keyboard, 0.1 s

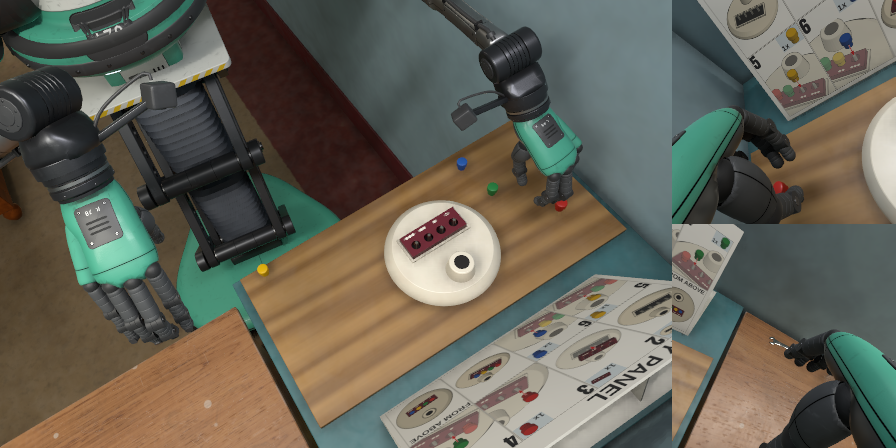R -257 522 224, 0 100 0, 38 0 -93, 96, tips 15 -12 123, 21 106 124, 4 106 125, -13 107 122, -28 104 102. L 214 747 443, -1 100 0, -62 -1 78, 25, tips 15 -28 123, 23 -68 125, 6 -69 125, -10 -41 65, -21 -39 59. Base. Camera 863, -11 88 47, 99 13 0

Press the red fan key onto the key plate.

L> d17 f9 w4 q1 x9 thumb 1 -7 -2 index 0 4 -1 middle 0 4 -2 ring 0 0 -2 little 0 0 -2
